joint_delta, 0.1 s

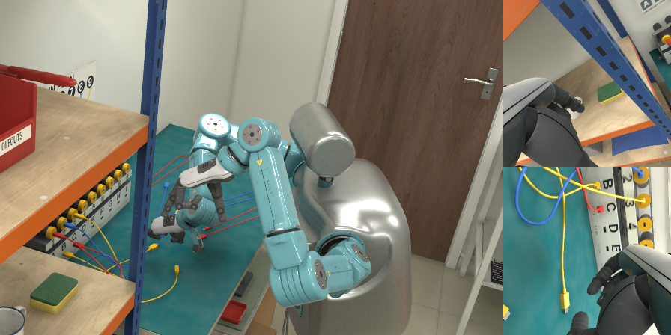R joints 118 14 -112 110 65 -106 92, 512 -137 849, -10 -55 -83, 99 -17 0, 15, tips 17 26 106, 17 68 108, 7 43 74. L joints 139 52 -62 95 90 -115 43, 475 299 1210, 0 0 -100, -100 0 0, 72, tips 15 12 123, 16 -105 124, 6 -44 74. Torso joints 167. Base. Camera 565 1471 1938, -14 -88 -46, -99 9 14

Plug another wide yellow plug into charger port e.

R504481477394583483556499t500501500i500500500m500500500 L501500500499500500500501t500500500i500500500m500500500 B500500500
